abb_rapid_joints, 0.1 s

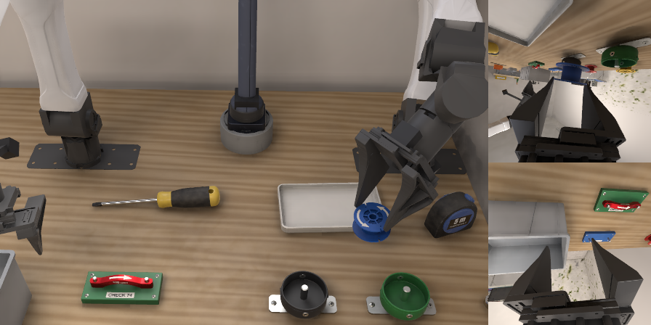R joints -3 -2 108 53 81 -18, 373 -304 915, 36 14 -92, -28 96 4, 75. L joints 10 -42 150 26 57 -30, 277 188 896, 50 -64 -58, 80 60 3, 54. Camera 799 7 1472, -73 -1 -68, -2 100 0
T_ROB_R: MoveAbsJ [-3.3,-1.7,108.0,52.6,80.7,-17.6], vmax, fine, tool0;
T_ROB_R: g_MoveTo 75.0;
T_ROB_L: MoveAbsJ [9.7,-42.0,149.9,26.1,57.1,-30.0], vmax, fine, tool0;
T_ROB_L: g_MoveTo 53.8;

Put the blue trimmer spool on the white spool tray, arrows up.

T_ROB_L: MoveAbsJ [13.4,-44.3,151.4,33.0,51.4,-38.2], vmax, fine, tool0;
T_ROB_L: g_MoveTo 49.8;
